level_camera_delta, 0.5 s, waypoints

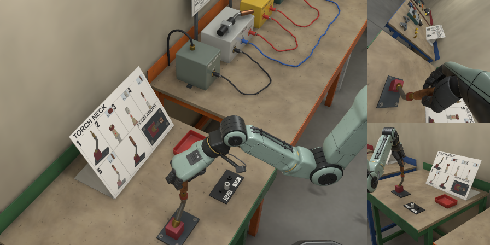R -20 1191 870, -19 94 29, -88 -3 -47, 17, tips 20 38 149, 32 76 151, 8 73 149, -14 52 67. Camera 1434, -1 73 68, 100 2 0

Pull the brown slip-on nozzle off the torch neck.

R502435499500500500485t502517494i497487496m500494498r500500500
